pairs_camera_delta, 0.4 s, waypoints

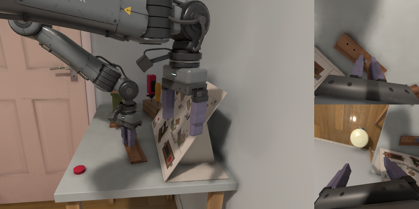R 54 37 456, -2 95 31, -51 -27 82, 94. L -109 143 770, -2 95 30, -79 -20 58, 21. Base. Camera 414, 2 -95 -31

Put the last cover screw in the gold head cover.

L: position x=+0 y=+10 z=+3 grip=-21 | base forward=+0 left=+0 turn_left=+0.0
